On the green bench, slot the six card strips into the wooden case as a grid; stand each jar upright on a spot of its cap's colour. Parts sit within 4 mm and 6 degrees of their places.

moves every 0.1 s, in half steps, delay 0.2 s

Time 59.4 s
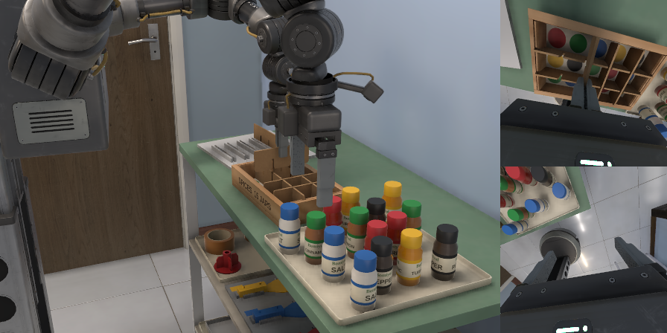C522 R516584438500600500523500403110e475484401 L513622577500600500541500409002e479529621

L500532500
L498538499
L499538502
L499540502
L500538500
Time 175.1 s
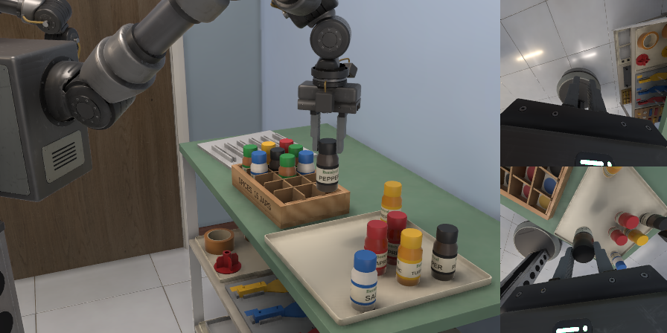C522 R531595511500600499593500464036e491503465 L364614645500600500599500484016e307525633

R447500611e520494568
R447500611e517490576
R447500611
R449500608
R451500604
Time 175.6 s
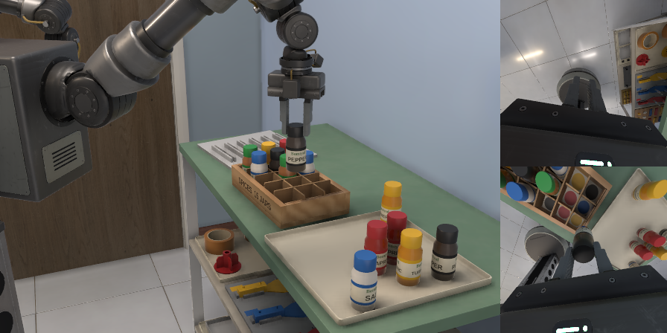C522 R517595538500600499593500464036e496501482 L365614645500600500599500484016e307525633

R456502593e507504576
R463504579e511510564
R475508557e509510549
R485508538e508510532
R491508521e512516515
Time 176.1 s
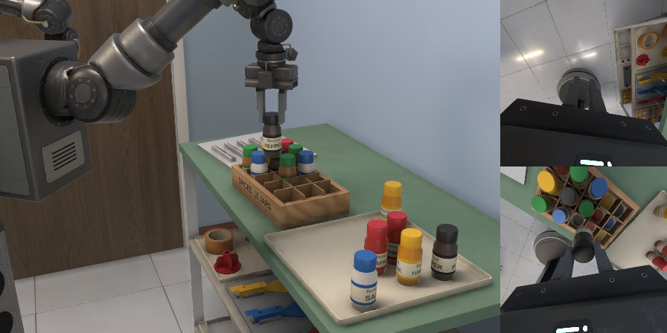C522 R506595562500600499593500464036e498500503 L364614645500600500599500484016e307525633

R496504509e512516503
R499504502e508510498
Re504504498
hold
hold
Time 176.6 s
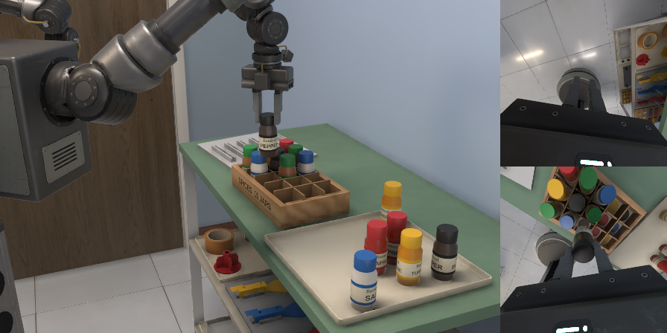C522 R504597565499600500593500464036e500503507 L365614645500600500599500484016e307525633

hold
R501504498
R501510498
R498528499
R498546499
R500562500
R501568498
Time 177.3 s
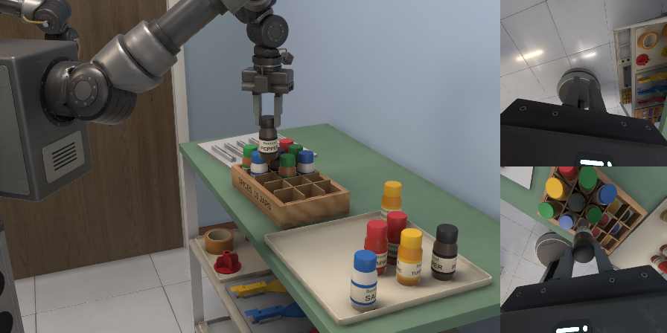C522 R504600565500600500593500464036e501504508 L364614645500600500599500484016e307525633

R501568498
R498560499
R500550500
R500544500
R500534500501500498500
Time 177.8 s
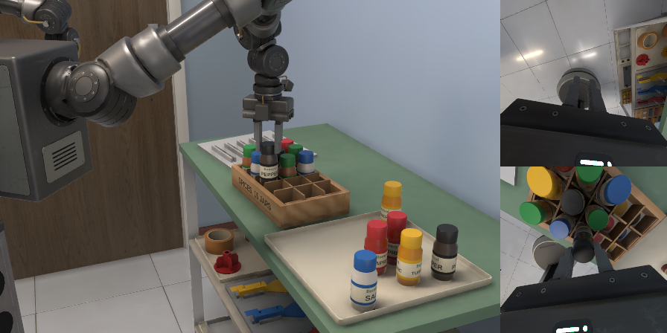C522 R504616565499600499593500464036e506513513 L365614645500600500599500484016e307525633

R500526500
R498516499
R500510500
hold
hold
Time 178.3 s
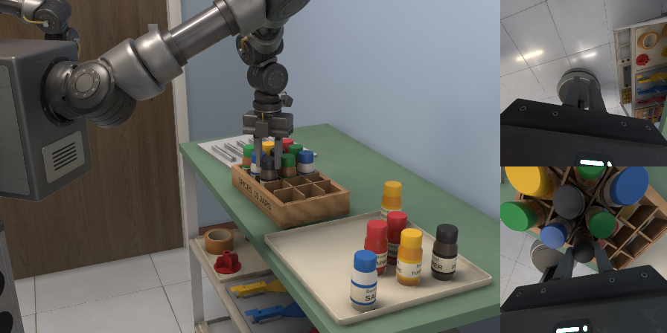C522 R504625565500600500593500464036e509517515 L365614645500600500599500484016e307525633

hold
R500502500500500500515
hold
hold
hold
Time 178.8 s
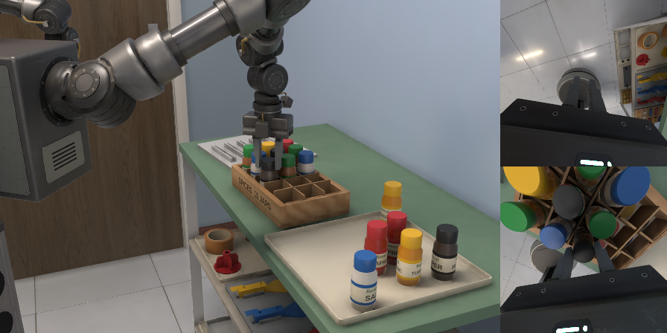C522 R504625565500600500593500464046e509518516 L364614645500600500599500484016e307525633

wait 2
R498496499
R500492500
R500480500
R500470500
R500462500
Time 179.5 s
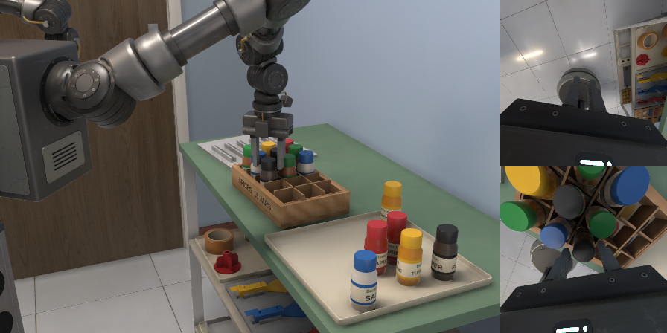C522 R504624565500600500593500464051e509517515 L365614645500600500599500484016e307525633

R501460498
R507468497
R515478491
R534488481
R552496472
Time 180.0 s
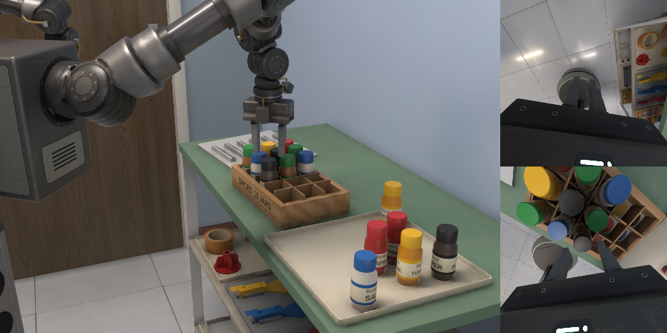C522 R505616565500600500593500464051e506513512 L364614645500600500599500484016e307525633

R572500459
R588500452
R599500447
R603500445
R604500443
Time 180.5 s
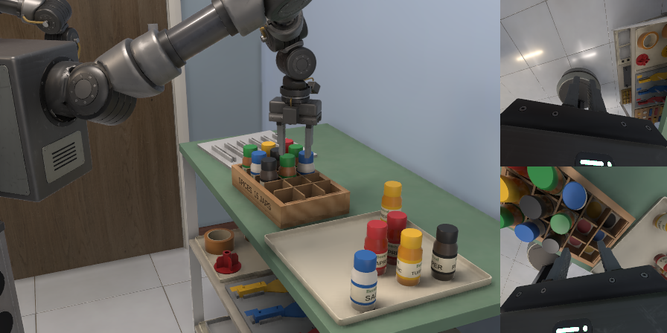C522 R522615555500600500593500464051e509515503 L365614645500600500599500484016e307525633

R605500445
R606500443
R606500443
R600502446
R593504449
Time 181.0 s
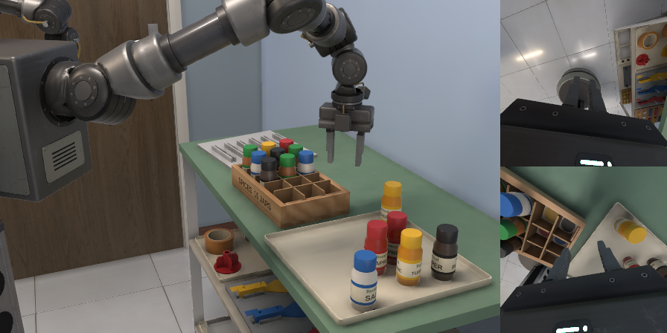C522 R549615541499600500593501464051e511520496 L364614645500600500599500484016e307525633

R577506459
R561510468
R539512480
R522512488
R508508495
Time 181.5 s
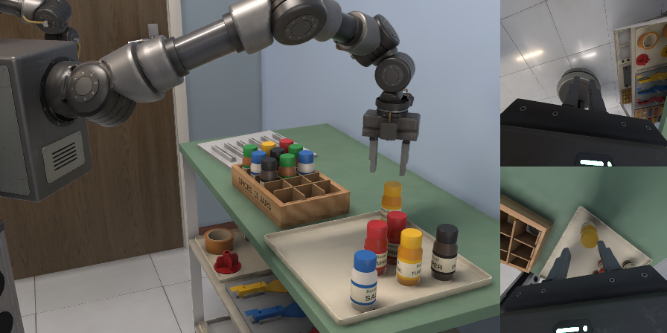C522 R569617530500600500593500464051e514525501 L365614645500600500599500484016e307525633

R501506498500500500500
hold
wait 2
R500502500
R500506500
R500516500
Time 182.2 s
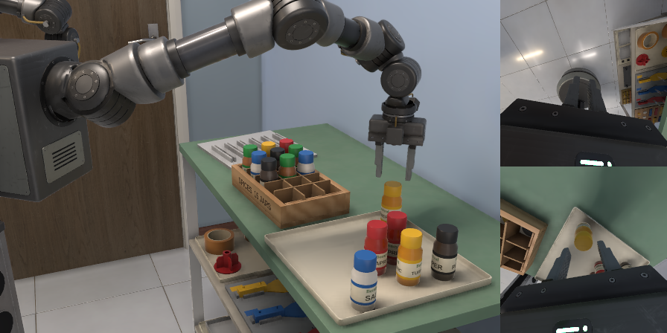C522 R571618529500600500593500465051e515528503 L365614645500600500599500484016e307525633

R499524502
R500532500
R500536500
R500530500
R500520500
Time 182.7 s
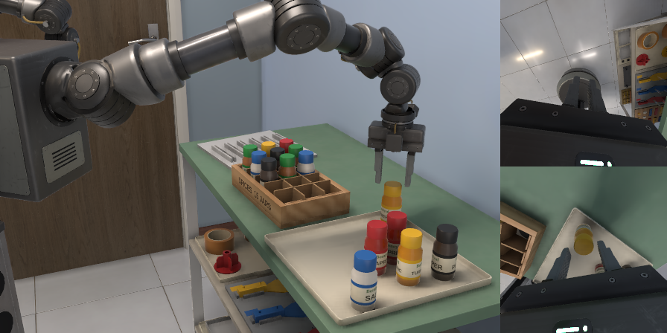C522 R571623529500600500593500464051e516530503 L365614645500600500599500484016e307525633

hold
R498502499
hold
R498500499500500500482
hold
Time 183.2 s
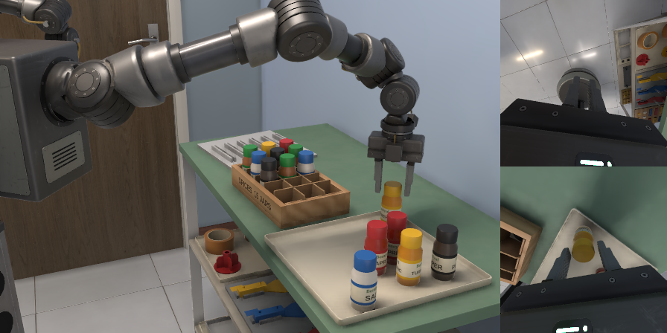C522 R571628529500600500594500465051e516533503 L365614645500600500599500484016e307525633

hold
hold
hold
R500498500500500500495
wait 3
R500496500
R499490502
R499476502
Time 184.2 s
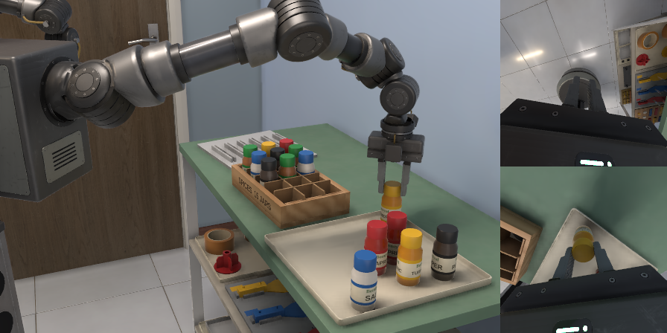C522 R571628529500600500593500465036e516533503 L365614645500600500599500484016e307525633

R497462501
R491448506
R484440513
R470438528e480450506
R457442541
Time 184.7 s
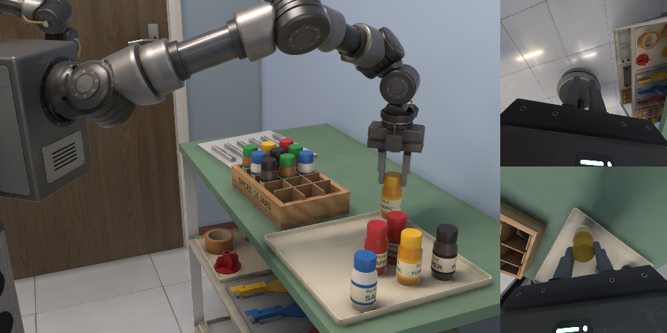C522 R570621530500600500593500465036e515529502 L365614645500600500599500484016e307525633

R440450556
R427456565
R420458572
R418458575
R420462575
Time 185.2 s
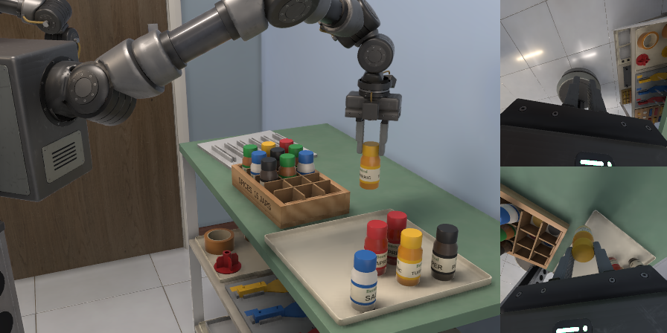C522 R558607541500600500593500464036e510517503 L364614645500600500599500484016e307525633

R425464571
R435472560
R447480549
R465492532
R478500519
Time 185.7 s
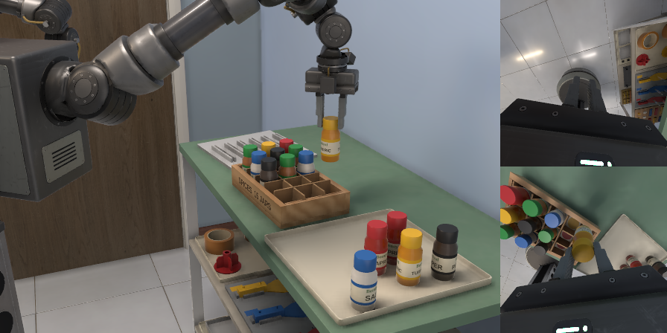C522 R539598559500600500593500464036e504509508 L364614645500600500599500484016e307525633

hold
R498502503
hold
hold
hold
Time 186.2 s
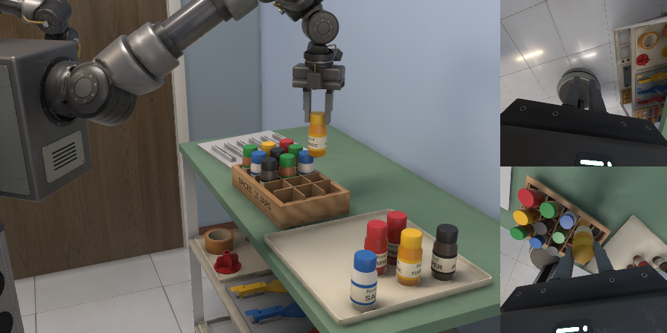C522 R533597564500600500593500464036e504508511 L365614645500600500599500484016e307525633

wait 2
R498504499
R498512499
R498530499
R499548497
R499564497
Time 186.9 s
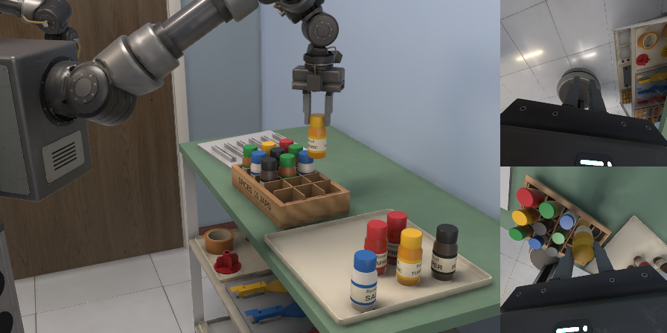C522 R533599564500600500594500465036e504509511 L364614645500600500599500484016e307525633

R499568497
R499566497
R498560499
R500552500
R500546500
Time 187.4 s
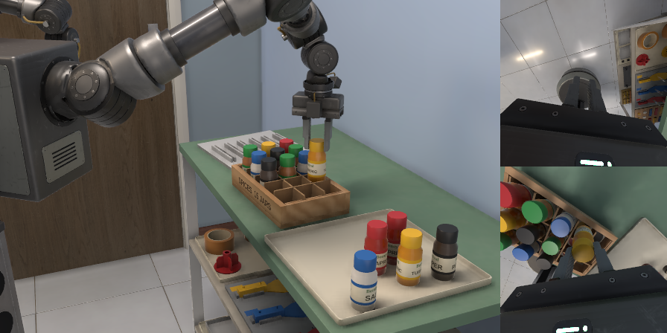C522 R533613563500600500593500465036e509517511 L365614645500600500599500484016e307525633

R500536500
R498526499
R498516499
R498510499
R500504500
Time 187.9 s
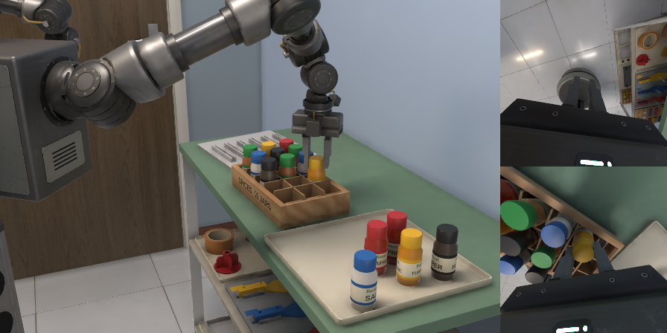C522 R533625563500600500593500465036e512523513 L365614645500600500599500484016e307525633

R500504500
hold
hold
R500504500500500500514
hold
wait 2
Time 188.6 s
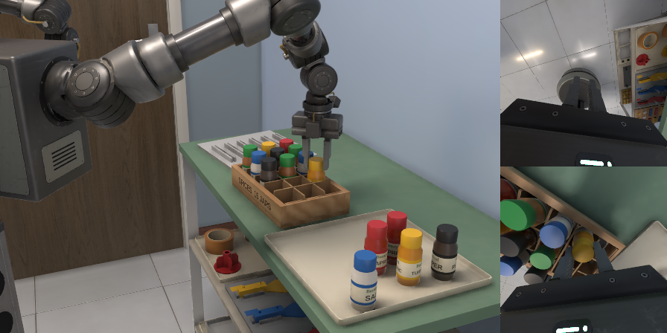C522 R533625563500600500593500465036e512523513 L364614645500600500599500484016e307525633

hold
hold
hold
hold
hold
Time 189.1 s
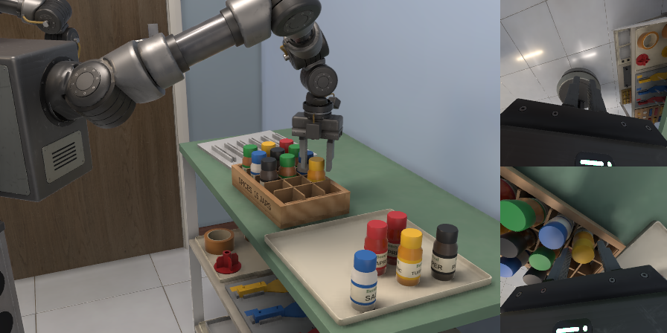C522 R533626563500600500593500465050e512524514 L364614645500600500599500484016e307525633

R500496500
R500492500
R500480500
R500468500
R501460498
R501460496
R504468486
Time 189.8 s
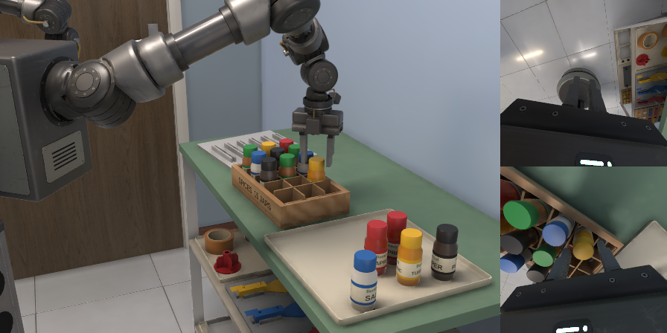C522 R533622563500600500593500465050e511522513 L365614645500600500599500484016e307525633

R510476473
R522488452
R530496431e502500446
R538500412
R543500401
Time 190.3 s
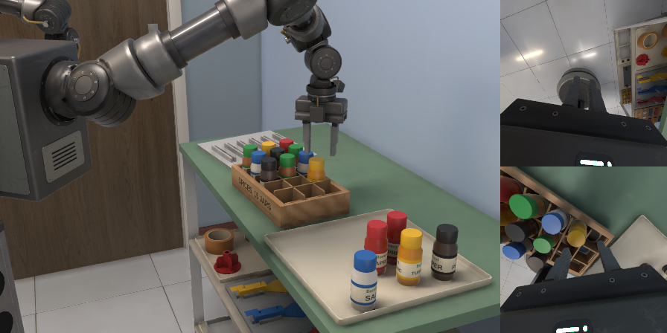C522 R535615558500600500594500465050e510518507 L364614645500600500599500484016e307525633

R545500394
R549500389
R549500389
R549498389
R548498390e489498455
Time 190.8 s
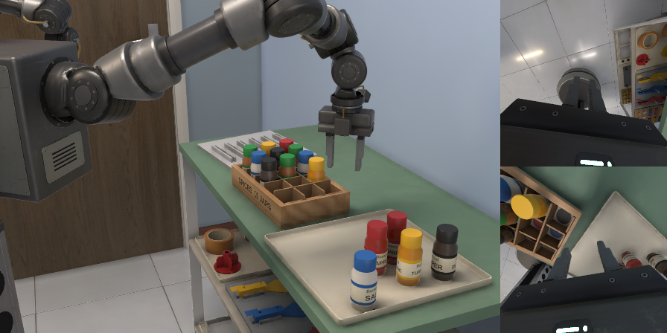C522 R545615536499600501594501465050e510521487 L365614645500600500599500484016e307525633

R548500390e489496462
R546502396
R541504407
R532506425
R524510444
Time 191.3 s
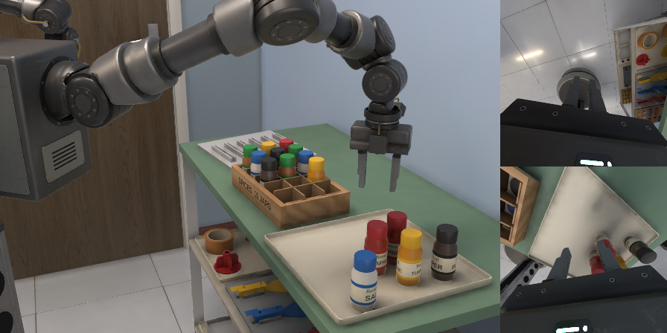C522 R558615506499600500594501465050e508522475 L364614645500600500599500484016e307525633

R515512467
R508510484
R502508494
R501504498
R500502500
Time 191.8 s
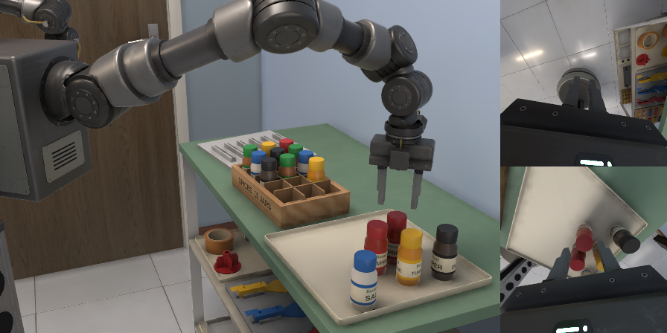C522 R564617493500600500594500465050e508524472 L365614645500600500599500484016e307525633

hold
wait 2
R498502499
R498506499
R500516500
R500524500
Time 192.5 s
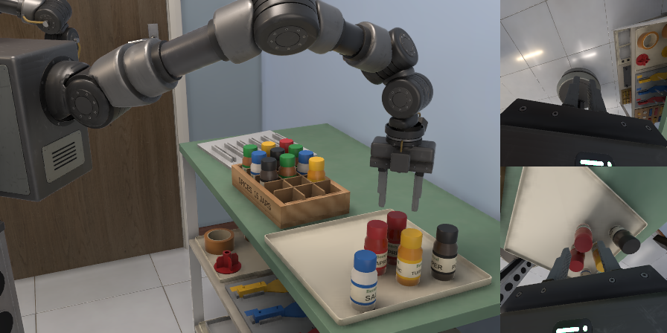C522 R564619492500600500594500465050e508525472 L365614645500600500599500484016e307525633

R498532499
R498534499
R500528500
R500518500
R500510500
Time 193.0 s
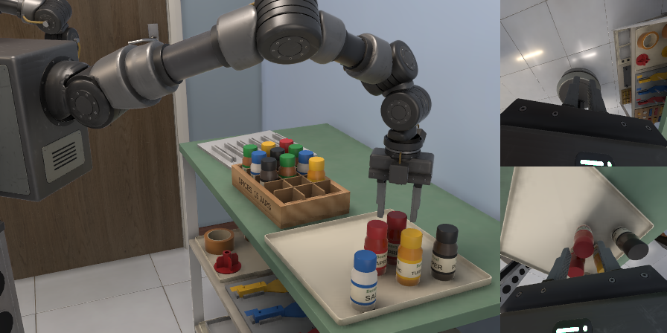C522 R564625492500600500594500465050e510529471 L365614645500600500599500484016e307525633

hold
hold
R500498500500500500483
hold
hold
hold
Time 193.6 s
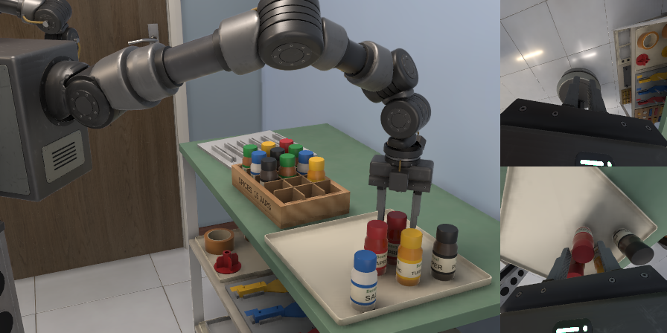C522 R564628492500600500594500465050e511531471 L365614645500600500599500484016e307525633

hold
hold
R497500501500500500495
hold
hold
hold
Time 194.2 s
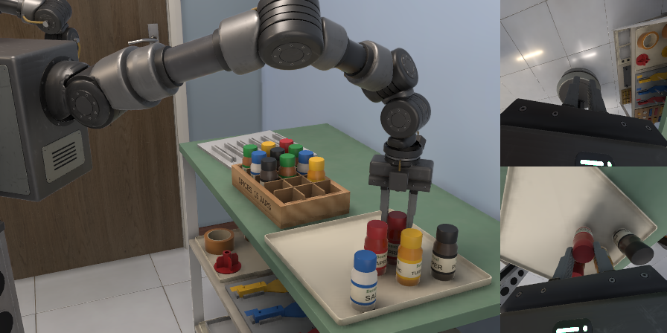C522 R564628492500600500594500465036e511531471 L365614645500600500599500484016e307525633

R501496498
R501492498
R500478500
R498462503
R493448510
R488442518
R475444534
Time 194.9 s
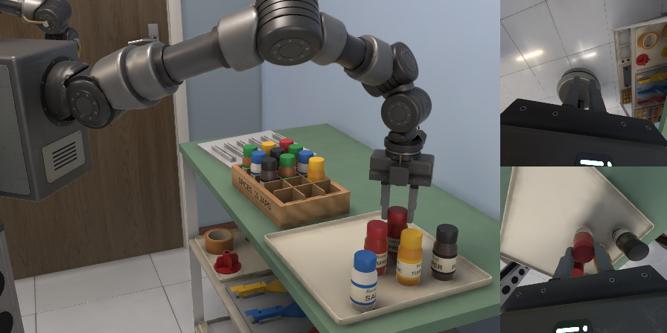C522 R564624492500600500593500465036e510528471 L365614645500600500599500484016e307525633

R466450552
R453460572e486464515
R444468585
R439470594
R438472596
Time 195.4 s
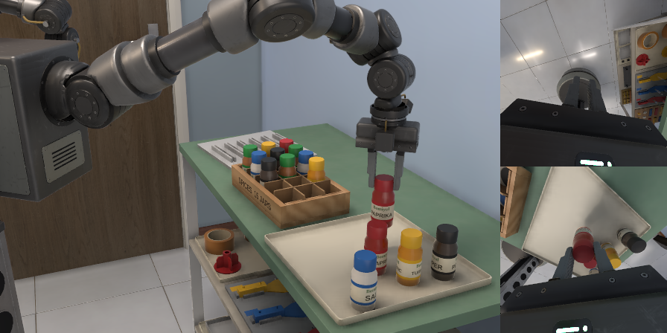C522 R557611503500600500593500464036e506519473 L365614645500600500599500484016e307525633

R436472599
R436474599
R437474597
R436472599
R438472598
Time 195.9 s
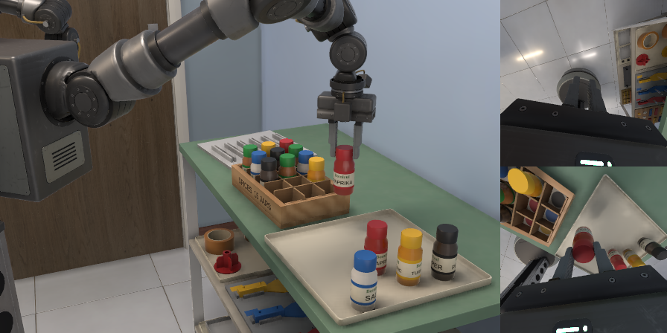C522 R542604527500600499593500464036e505513481 L365614645500600500599500484016e307525633

R441474595
R447480585
R455488569
R468494549
R479500532
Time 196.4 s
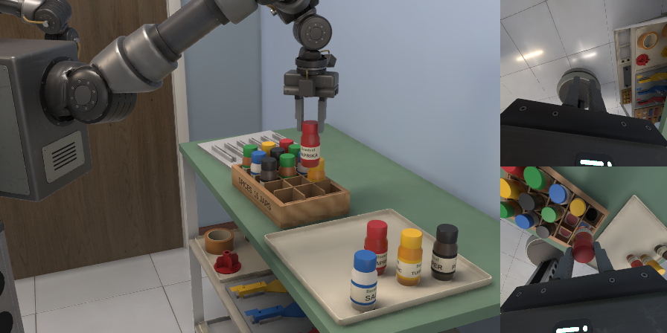C522 R528598549500600499594500465036e503507496 L365614645500600500599500484016e307525633

R490504515
R497504505
hold
R500500500
hold
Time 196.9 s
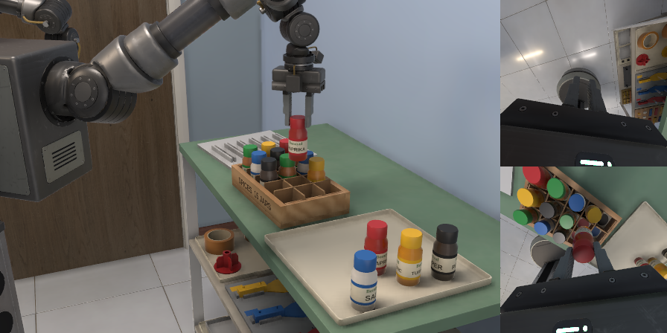C522 R521597559500600500593500465036e503506502 L365614645500600500599500484016e307525633

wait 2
R500504500
R500512500
R498528499
R498546499
R498562499e517526511
R501570498
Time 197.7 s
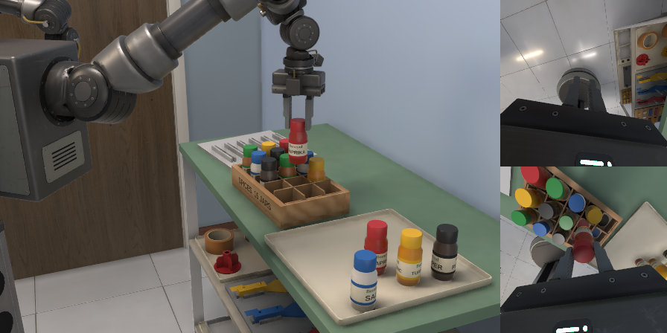C522 R521600559500600500593500464036e504508502 L364614645500600500599500484016e307525633

R500568500
R500560500
R500550500
R498544499
R498534499
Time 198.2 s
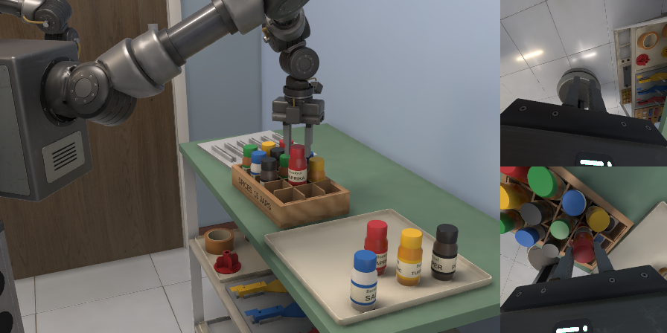C522 R521617559500600500593500465036e509516506 L365614645500600500599500484016e307525633

R500526500
R500516500
R500510500
hold
R500504500
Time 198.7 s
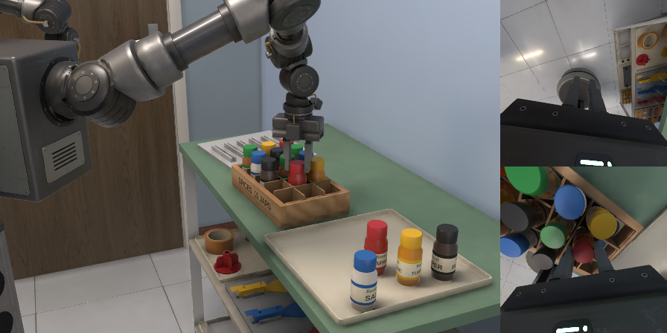C522 R521625559500600500593500464036e511520508 L365614645500600500599500484016e307525633

hold
hold
R500504500500500500514
hold
hold
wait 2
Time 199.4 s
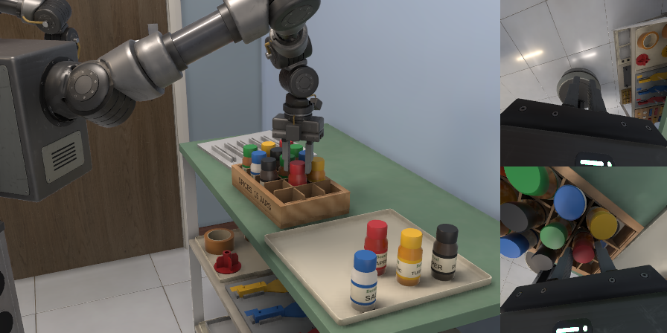C522 R521625559500600500593500465048e511521508 L364614645500600500599500484016e307525633

hold
R498496499
R500492500
R500482500
R500470500
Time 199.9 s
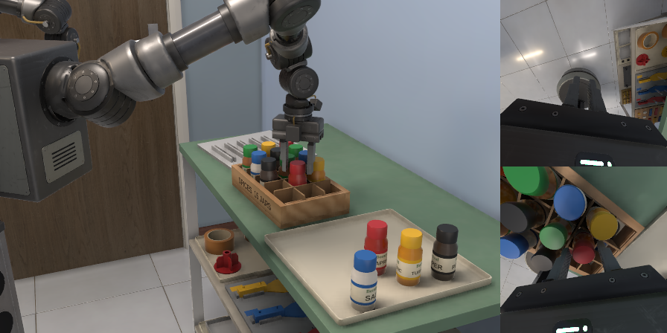C522 R521626559500600500593500465050e511521508 L364614645500600500599500484016e307525633

R498460499
R501460496
R507468486
R512478470
R521488449
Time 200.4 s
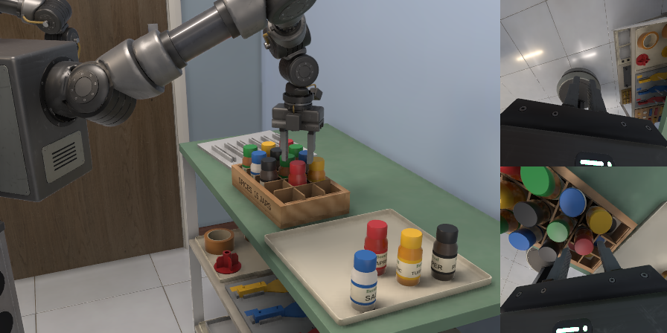C522 R521618558500600500594500465050e509517505 L364614645500600500599500484016e307525633

R529494430
R538500412
R542500399
R545500391e489510414
R546500389e481500423
